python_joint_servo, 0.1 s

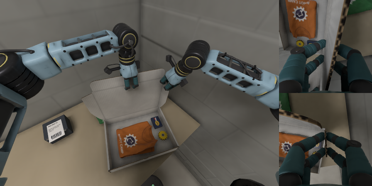R joints 78 53 -70 114 74 -84 124, 508 -163 295, 34 15 -93, 43 -90 1, 0, tips 19 -6 130, 19 6 130, -19 8 131, -19 -5 131. L joints 99 16 -90 81 -82 94 84, 495 22 313, 0 0 -100, 94 33 0, 0, tips 18 8 130, 19 -5 130, -19 -8 130, -19 4 130. Torso joints 780. Base. Head -3 49. Camera 132 -6 677, 66 -3 -75, -5 -100 0
right.servo_j([1.358, 0.920, -1.225, 1.990, 1.298, -1.465, 2.159])
right.gripper.move(0.000)
right.move_thumb(0.019, -0.006, 0.130)
right.move_index(0.019, 0.006, 0.130)
right.move_middle(-0.019, 0.008, 0.131)
right.move_ring(-0.019, -0.005, 0.131)
left.servo_j([1.732, 0.283, -1.577, 1.411, -1.428, 1.634, 1.473])
left.gripper.move(0.000)
left.move_thumb(0.018, 0.008, 0.130)
left.move_index(0.019, -0.005, 0.130)
left.move_middle(-0.019, -0.008, 0.130)
left.move_ring(-0.019, 0.004, 0.130)
torso.move(0.780)
base.move(0.000, 0.000, 0.000)
head.move(-0.052, 0.851)

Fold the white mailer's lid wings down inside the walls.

right.servo_j([1.362, 0.888, -1.220, 1.908, 1.324, -1.448, 2.039])
right.move_thumb(0.018, 0.017, 0.116)
right.move_index(0.019, -0.024, 0.109)
right.move_middle(-0.019, -0.029, 0.103)
right.move_ring(-0.019, 0.027, 0.109)
left.servo_j([1.734, 0.279, -1.580, 1.397, -1.427, 1.635, 1.529])
left.move_thumb(0.019, -0.015, 0.116)
left.move_index(0.019, 0.023, 0.111)
left.move_middle(-0.019, 0.029, 0.101)
left.move_ring(-0.019, -0.021, 0.115)
